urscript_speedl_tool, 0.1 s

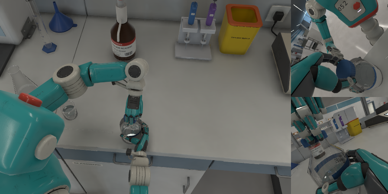R -29 760 391, -60 13 79, 79 -9 61, 63, tips 14 -12 80, 13 65 82, 3 64 83, -8 62 80, -18 60 72. L -34 691 391, 0 100 -1, 13 1 99, 35, tips 16 -7 82, 14 -53 83, 3 -50 83, -7 -28 37, -14 -27 34. Camera 1720, 1 83 56, 100 -2 0

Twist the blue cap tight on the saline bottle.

speedl(in_tool([0.000, 0.000, 0.000, 0.00, 0.00, 0.00]), a=5) # right
rq_move(0) # right
set_thumb([-0.004, -0.026, -0.012]) # right
set_index([0.001, 0.032, -0.005]) # right
set_middle([0.000, 0.041, -0.005]) # right
set_ring([0.000, 0.029, -0.005]) # right
set_little([0.001, 0.034, -0.010]) # right
speedl(in_tool([0.000, 0.000, 0.000, 0.00, 0.00, 0.00]), a=5) # left
rq_move(86) # left
set_thumb([-0.001, 0.033, -0.004]) # left
set_index([0.000, -0.026, 0.001]) # left
set_middle([0.003, -0.033, -0.003]) # left
set_ring([0.000, 0.000, 0.000]) # left
set_little([0.000, 0.000, 0.000]) # left
